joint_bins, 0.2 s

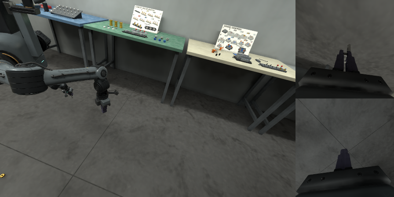R joints 112 44 -119 97 -76 14 -70, 515 -294 594, 0 0 -100, 51 -86 0, 0. L joints -47 -8 15 101 21 -38 54, 74 417 177, 10 42 -90, -99 11 -6, 12. Torso joints 9. Base. Camera 584 -920 1232, 26 73 -63, 97 -21 16

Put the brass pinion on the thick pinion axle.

128 128 128 128 128 128 128 0 128 128 128 128 128 128 128 0 128 128 128 111
